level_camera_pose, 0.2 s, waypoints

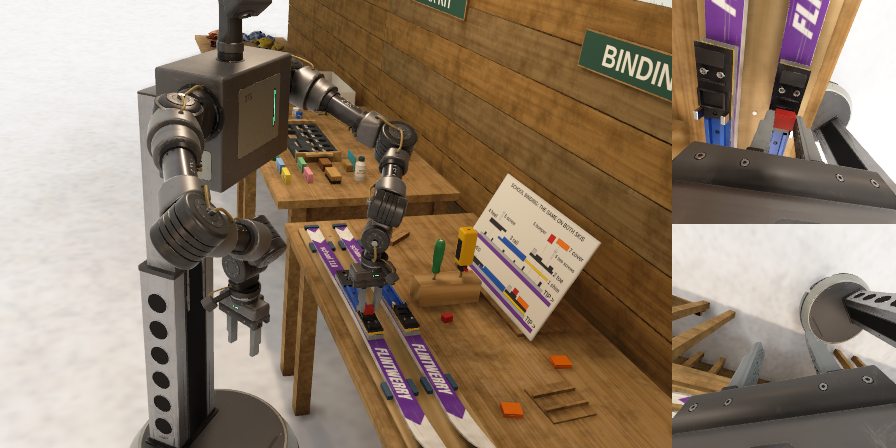R -137 883 1177, 0 100 0, -77 0 63, 58. L 157 926 1425, 0 100 0, -96 0 -28, 27. Base. Camera 1836, 3 44 90, 100 -8 0
R466721544500600500423500563058 L539731606500600500404500472027 B500500500

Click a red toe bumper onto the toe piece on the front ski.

L539733606500600500404500472000
